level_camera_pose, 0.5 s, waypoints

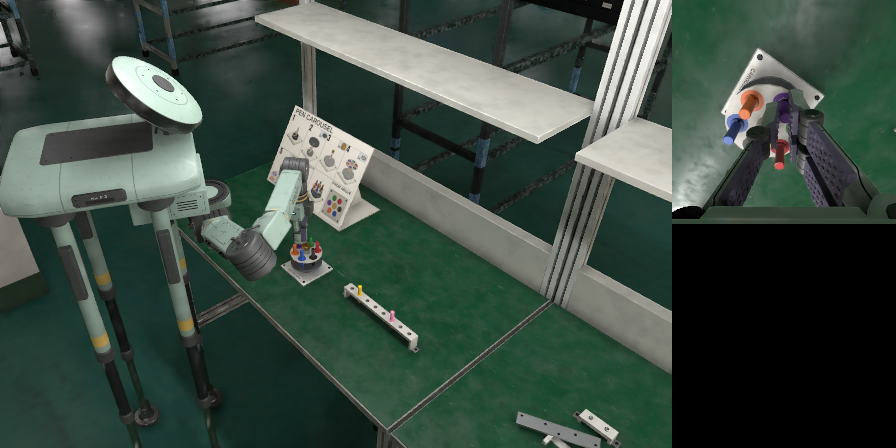R -115 1108 1409, 0 100 0, 26 0 97, 8. Base. Camera 2013, 0 60 80, 100 0 0
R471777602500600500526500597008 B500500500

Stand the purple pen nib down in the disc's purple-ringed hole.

R471778602500600500526500597023
